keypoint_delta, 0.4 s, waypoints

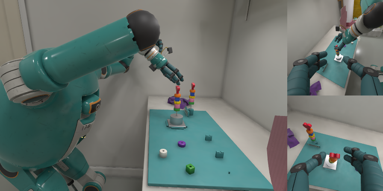R 149 132 733, 71 70 0, 18 -18 -97, 44, tips 0 -31 145, 12 30 147, -12 30 147. L 60 -1 904, 43 52 -74, -90 23 -36, 40, tips 0 29 146, 12 -28 147, -12 -28 147. Base. Camera 362, 0 27 96, 100 -2 0

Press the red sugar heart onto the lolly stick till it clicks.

R508522500502498490498502510t500506500i500495500m500494500 L500500500505499501497501498t500500500i500500500m500500500 B500500500
